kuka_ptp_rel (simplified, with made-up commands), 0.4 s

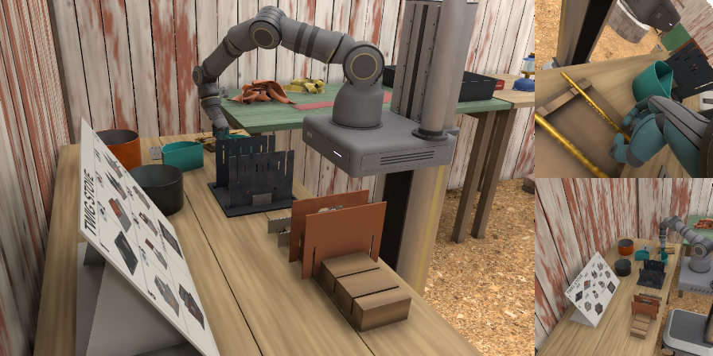R joints 28 67 -32 71 43 79 -173, 365 -308 17, 5 -18 -98, -22 96 -19, 9, tips 15 24 90, 15 55 92, 5 37 62. Torso joints 589. Base. Camera 717 997 497, -34 -85 -41, -93 36 3

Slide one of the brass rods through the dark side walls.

GRIP(0.7)
SET_thumb({thumb_x 0.0, thumb_y 5.1, thumb_z 0.1})
SET_index({index_x 1.4, index_y -7.5, index_z -0.1})
